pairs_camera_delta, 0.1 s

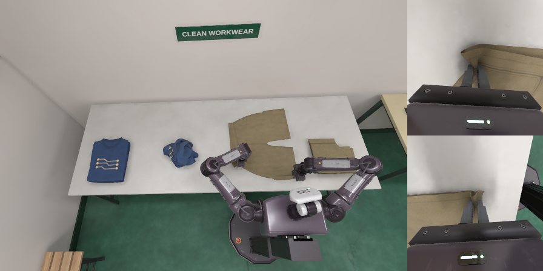R 658 294 1539, 4 43 90, 1 90 -44, 9. L 265 209 1599, 4 43 90, -1 -90 43, 9. Base. Camera 1554, -4 -44 -90

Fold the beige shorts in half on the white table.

R: position x=+1 y=-2 z=+4 rotation rx=-0.1 ry=+0.0 rz=+0.0 grip=-3 | L: position x=-1 y=-1 z=+4 rotation rx=-0.4 ry=+0.4 rz=-0.2 grip=-3 | base forward=+0 left=+0 turn_left=+0.0
